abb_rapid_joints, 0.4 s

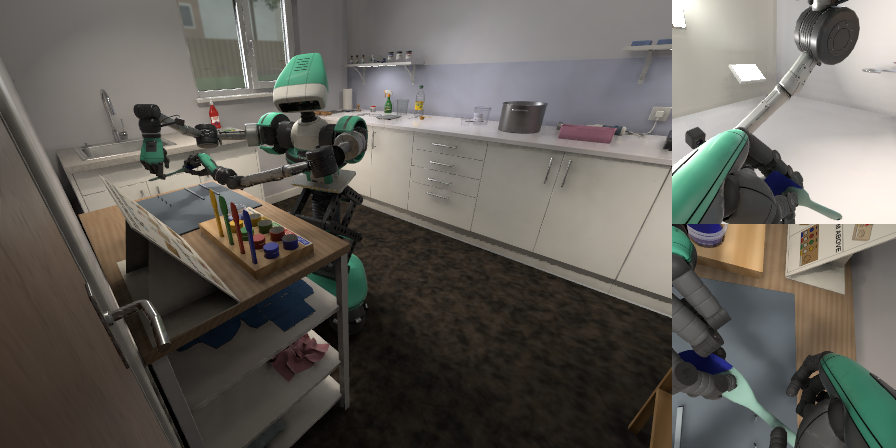R joints 103 48 -62 72 80 -108 -17, 571 -341 1012, -34 -34 -88, 71 52 -48, 20, tips 17 22 107, 17 72 107, 6 43 74, -10 41 66, -21 39 59. L joints 102 8 -104 81 -106 -34 161, 519 -281 1022, 46 -86 -20, 44 42 -80, 0, tips 15 -38 124, 23 -52 126, 6 -53 125, -10 -42 56, -22 -42 51. Torso joints 168. Base. Camera 1233 761 1347, -78 -43 -46, -47 88 -3
T_ROB_R: MoveAbsJ [102.9,48.4,-61.8,72.2,79.6,-107.5,-17.4], vmax, fine, tool0;
T_ROB_R: g_MoveTo 20.2;
T_ROB_R: Set_thumb [16.7,22.3,106.9];
T_ROB_R: Set_index [16.8,71.7,107.4];
T_ROB_R: Set_middle [5.8,43.3,73.7];
T_ROB_R: Set_ring [-9.7,40.5,66.2];
T_ROB_R: Set_little [-21.1,38.9,59.4];
T_ROB_L: MoveAbsJ [102.0,7.7,-104.0,81.1,-106.1,-34.4,160.6], vmax, fine, tool0;
T_ROB_L: g_MoveTo 0.0;
T_ROB_L: Set_thumb [14.8,-38.3,123.8];
T_ROB_L: Set_index [22.7,-52.3,125.6];
T_ROB_L: Set_middle [6.4,-52.6,125.1];
T_ROB_L: Set_ring [-9.8,-42.5,56.3];
T_ROB_L: Set_little [-21.9,-41.6,51.1];
Set_torso [167.5];
Set_base [0.0,0.0,0.0];

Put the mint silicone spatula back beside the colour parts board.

T_ROB_R: MoveAbsJ [102.9,48.3,-61.8,72.2,79.6,-107.6,-17.5], vmax, fine, tool0;
T_ROB_R: g_MoveTo 20.0;
T_ROB_R: Set_thumb [16.7,22.4,106.9];
T_ROB_R: Set_index [16.4,72.0,107.3];
T_ROB_R: Set_middle [5.8,43.9,73.0];
T_ROB_R: Set_ring [-9.7,40.3,65.5];
T_ROB_R: Set_little [-20.8,38.8,59.4];
T_ROB_L: MoveAbsJ [115.2,3.8,-114.7,75.9,-121.1,-38.2,168.6], vmax, fine, tool0;
T_ROB_L: Set_thumb [16.8,-55.3,116.8];
T_ROB_L: Set_index [20.7,-42.1,121.5];
T_ROB_L: Set_middle [5.5,-44.1,120.9];
T_ROB_L: Set_ring [-9.9,-41.9,56.6];
T_ROB_L: Set_little [-21.6,-41.6,51.1];
Set_base [0.1,-0.1,0.0];
